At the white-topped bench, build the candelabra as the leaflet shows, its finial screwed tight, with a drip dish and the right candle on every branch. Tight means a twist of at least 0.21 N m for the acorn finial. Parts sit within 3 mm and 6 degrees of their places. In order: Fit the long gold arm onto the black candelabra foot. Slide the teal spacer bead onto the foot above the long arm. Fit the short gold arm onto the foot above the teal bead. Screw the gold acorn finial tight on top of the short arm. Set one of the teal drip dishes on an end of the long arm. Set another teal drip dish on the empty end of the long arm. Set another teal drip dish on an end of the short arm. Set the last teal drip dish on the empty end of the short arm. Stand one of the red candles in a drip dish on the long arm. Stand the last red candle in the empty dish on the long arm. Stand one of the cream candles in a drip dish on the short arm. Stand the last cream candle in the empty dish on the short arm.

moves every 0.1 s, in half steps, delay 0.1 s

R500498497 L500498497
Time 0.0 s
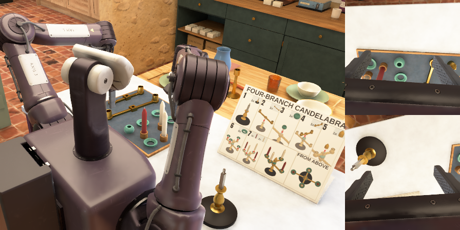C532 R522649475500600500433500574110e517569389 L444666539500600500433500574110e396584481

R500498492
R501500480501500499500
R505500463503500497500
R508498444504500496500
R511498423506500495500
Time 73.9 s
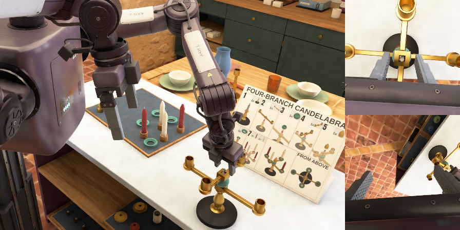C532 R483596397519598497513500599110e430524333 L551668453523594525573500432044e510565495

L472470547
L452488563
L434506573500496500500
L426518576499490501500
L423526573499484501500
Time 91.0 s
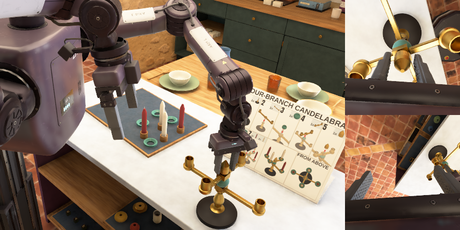C532 R483596398519598497513500599110e430524333 L551671451500600500416500446041e509573507

L497500500500398500500e503522500
L497498500500396500500e501510499
L497498500500396500500e502502493
L496500501501398499500e502502493
L499498501501398499500e502504496
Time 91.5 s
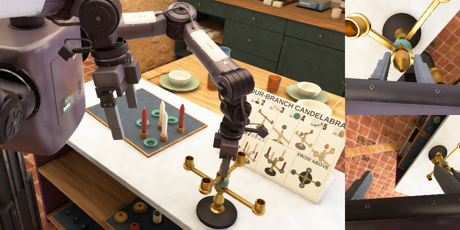C532 R483596398519598497513500599110e430524333 L550671451500600500500500400041e510575508

L499498501500396500500e502506496
L499498501500396500500e502500493
L496500501500398500500e502500493
L497498500500398500500e502500493
L497498500500396500500e502502493
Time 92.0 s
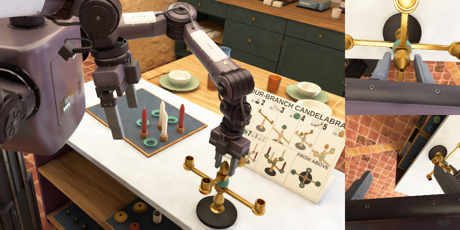C532 R483596398519598497513500599110e430524333 L550671451500600500584500446041e510575507

L497498500500396500500e502502493
L499498501500396500500e500502500
L499498501500398500500e502504496
L496498501500398500500e502502496
L497500500500396500500e502500493
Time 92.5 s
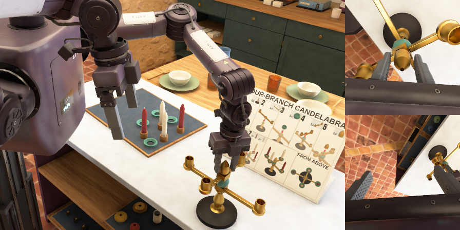C532 R483596398519598497513500599110e430523333 L550671451500600500591500542041e510576507

L499500501500396500500e502502493
L497498500500398500500e502502493
L496498501500408500500
L497498500500426500500
L499500501500456500500
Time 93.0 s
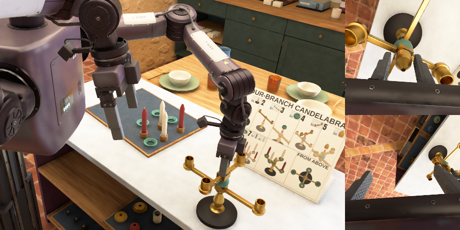C532 R483596398519598497513500599110e430524333 L550671451500600500530500595041e510576508

L499500501500484500500
hold
L497498500500500500460
hold
hold
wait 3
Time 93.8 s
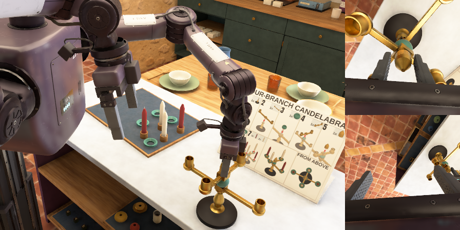C532 R483596398519598497513500599110e430524333 L550671451499600500517500599041e510578508

hold
hold
L497498500499502499500
L497498500499522499500
L497498500500550500500e500482492
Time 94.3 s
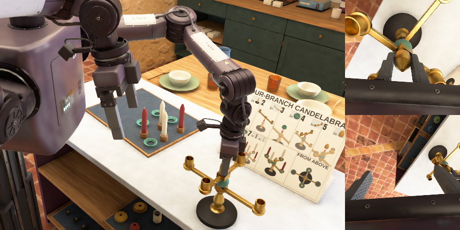C532 R483596398519598497513500599110e430524333 L550671452500600500524500597029e510578508

L497498500500574500500
L497498500500590500500
L497498500500596500500
L497498500500598500500e501476483
L497498500500600500500
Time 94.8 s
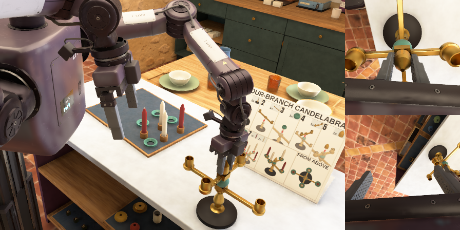C532 R483596398519598497513500599110e430524333 L550671452500600500588500547029e510571506

L497498500500600500500
L497498500500598500500
L497498500500598500500
L497498500500598500500
L497498500500598500500e500496492
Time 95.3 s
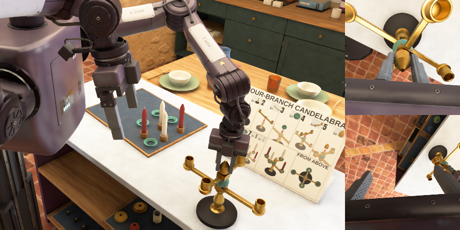C532 R483596398519598497513500599110e430524333 L550671452500600500589500455029e509566503

L499498499500598500500e502504496
L499498499500598500500e501506499
L499498499500600500500
L499498499500600500500e502502496
L499498499500598500500e503510500
